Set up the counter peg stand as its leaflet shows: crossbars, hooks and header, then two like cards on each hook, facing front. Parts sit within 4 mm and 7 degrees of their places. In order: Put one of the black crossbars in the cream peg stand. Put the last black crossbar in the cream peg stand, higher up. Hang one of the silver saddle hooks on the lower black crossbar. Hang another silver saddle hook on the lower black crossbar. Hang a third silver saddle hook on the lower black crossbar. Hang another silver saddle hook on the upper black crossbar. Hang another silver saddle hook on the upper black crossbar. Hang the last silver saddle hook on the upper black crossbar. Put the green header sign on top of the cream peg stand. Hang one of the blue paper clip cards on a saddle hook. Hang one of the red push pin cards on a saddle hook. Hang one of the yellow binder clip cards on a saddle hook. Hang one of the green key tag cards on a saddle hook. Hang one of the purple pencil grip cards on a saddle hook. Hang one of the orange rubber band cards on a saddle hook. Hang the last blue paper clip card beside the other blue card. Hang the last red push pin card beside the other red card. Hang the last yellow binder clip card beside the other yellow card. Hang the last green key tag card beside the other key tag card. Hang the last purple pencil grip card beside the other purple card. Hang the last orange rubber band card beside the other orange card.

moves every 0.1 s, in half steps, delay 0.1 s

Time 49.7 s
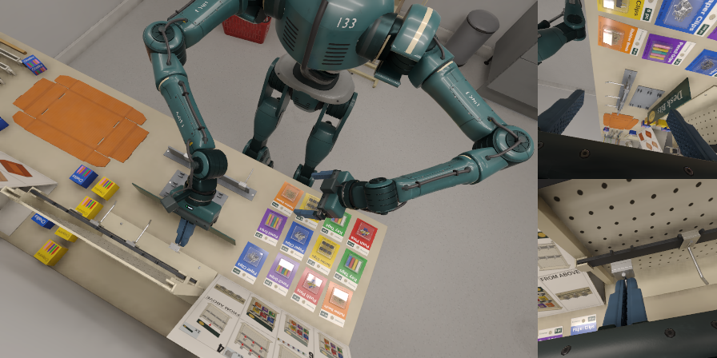C566 R464671274469571437410500544003e451622379 L541676314443577529455500411110e642624325

R486498471
hold
hold
hold
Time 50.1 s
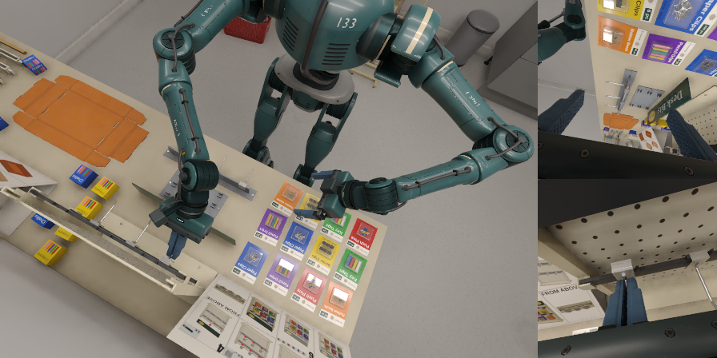C566 R461670269469571437410500544003e457623375 L541676314443577529454500411110e642624325

hold
hold
R497510495
R493518490501500502500
R496518491
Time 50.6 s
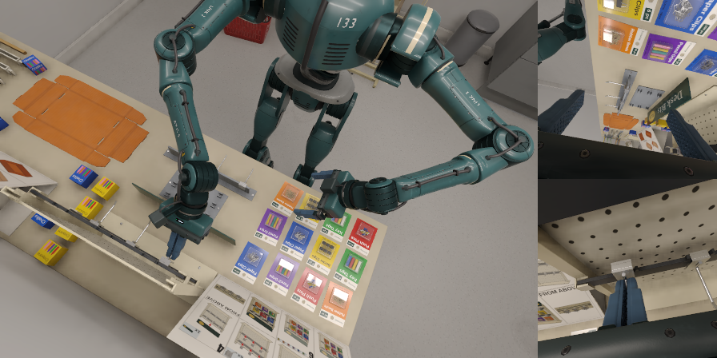C566 R460672268468571437410499544003e458624375 L541676314443577529455500411110e642624325

R498512494
R498512497
R499514498
R500516500
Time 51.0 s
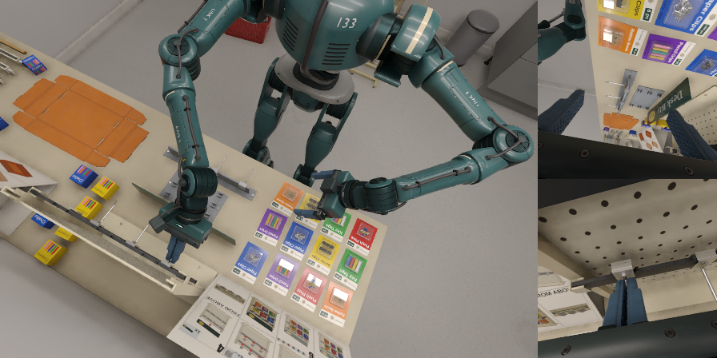C566 R460675267468571437410499544003e460625374 L541676314443577529455500411110e642624325

R500518500
R500518500
R501518502e503502498
R501510502
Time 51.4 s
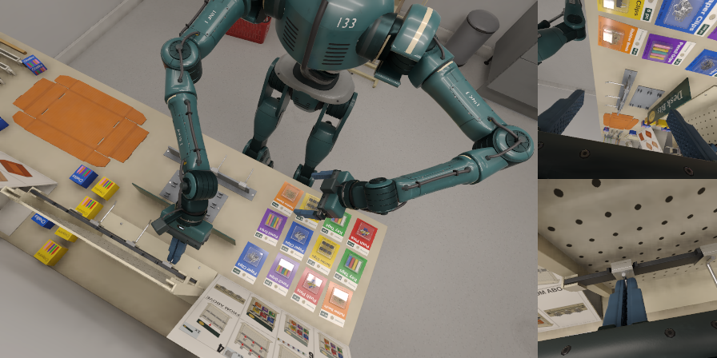C566 R460679267468571437410499544003e461627374 L541676314443577529455500411110e642624325

hold
hold
hold
R500500500500500500513
hold
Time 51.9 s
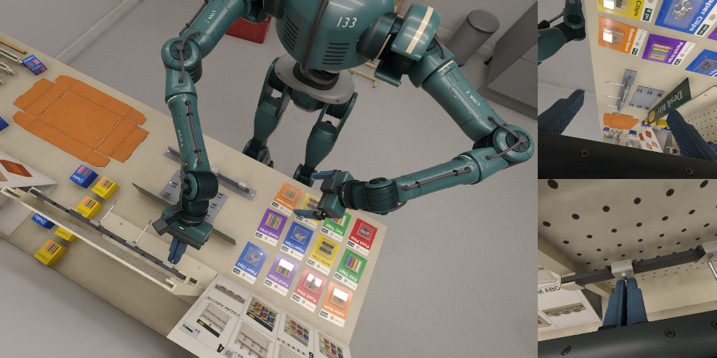C566 R460680267468571437410499544004e461627374 L541676314443577529455500411110e642624325

hold
R500500500
R505498511
R516492531
